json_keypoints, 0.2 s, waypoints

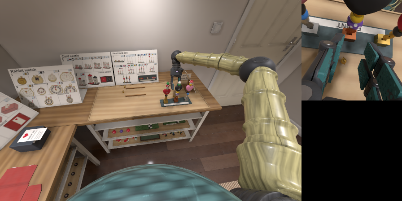R 788 -287 114, -57 8 -82, 13 99 1, 34. Base. Head -7 45. Camera 131 -10 651, 70 -9 -71, -12 -99 0
{"arm": {"points": [856.1, -296.5, 212.1, 784.4, -313.7, 113.6, 791.2, -259.9, 114.2]}, "base": [0.0, 0.0, 0.000], "head": [-0.123, 0.786]}

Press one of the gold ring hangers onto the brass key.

{"arm": {"points": [851.0, -287.3, 190.8, 782.1, -314.5, 92.5, 781.8, -260.3, 92.6]}, "base": [0.0, 0.1, 0.000]}
